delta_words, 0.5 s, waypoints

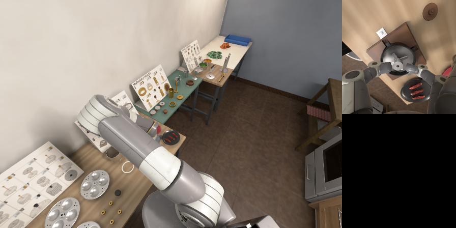R -119 917 484, 1 100 0, -35 0 94, 30, tips 0 -28 158, 30 124 157, 0 25 160, -30 125 157. Base. Camera 976, 0 74 67, 100 0 0

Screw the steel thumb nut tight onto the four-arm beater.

R left 2 near 3 ccw 58t500500500i500501500m500500500r500501499 B500500500
